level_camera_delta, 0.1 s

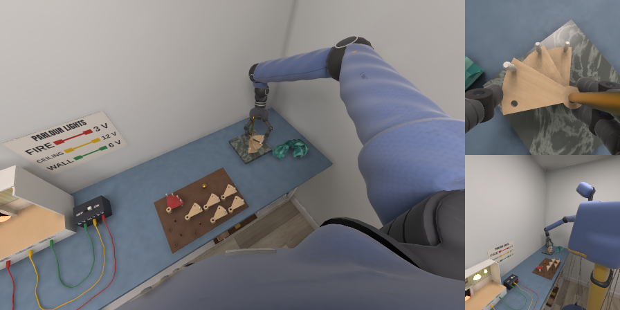R 144 824 723, -3 91 -41, -98 5 18, 77, tips 0 -54 176, 15 47 178, -15 45 178. Base. Head -14 54. Camera 934, 0 82 58, 100 0 0

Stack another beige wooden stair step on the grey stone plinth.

R500509501501500500485t500511499i500492499m500492499 B500500500
